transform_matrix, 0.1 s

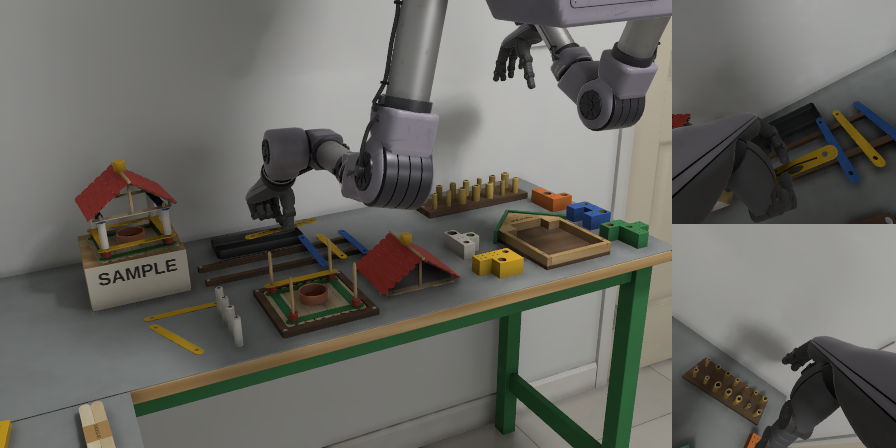R 511 -259 317, 0 0 -100, 100 0 0, 96, tips 15 -12 123, 26 105 124, 5 106 125, -16 106 122, -40 102 103. L 427 346 102, 1 -11 -99, -99 -16 1, 5, tips 15 -30 109, 22 -55 110, 5 -45 64, -12 -42 58, -27 -39 53. Base. Camera -826 727 628, 86 -34 -37, -39 -92 -5
right matrix: 0.000 1.000 0.001 0.511 1.000 0.000 -0.001 -0.259 -0.001 0.001 -1.000 0.317; gripper: 0.096; thumb: 0.015 -0.012 0.123; index: 0.026 0.105 0.124; middle: 0.005 0.106 0.125; ring: -0.016 0.106 0.122; little: -0.040 0.102 0.103
left matrix: 0.164 -0.986 0.013 0.427 -0.981 -0.164 -0.107 0.346 0.108 0.005 -0.994 0.102; gripper: 0.005; thumb: 0.015 -0.030 0.109; index: 0.022 -0.055 0.110; middle: 0.005 -0.045 0.064; ring: -0.012 -0.042 0.058; little: -0.027 -0.039 0.053
base: 0.000 0.000 0.000

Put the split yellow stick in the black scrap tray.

right matrix: 0.000 1.000 0.000 0.511 1.000 0.000 0.001 -0.259 0.001 0.000 -1.000 0.317
left matrix: 0.163 -0.987 0.011 0.478 -0.977 -0.163 -0.135 0.347 0.135 0.012 -0.991 0.092; gripper: 0.000; thumb: 0.016 -0.034 0.107; index: 0.022 -0.051 0.107; ring: -0.011 -0.042 0.058
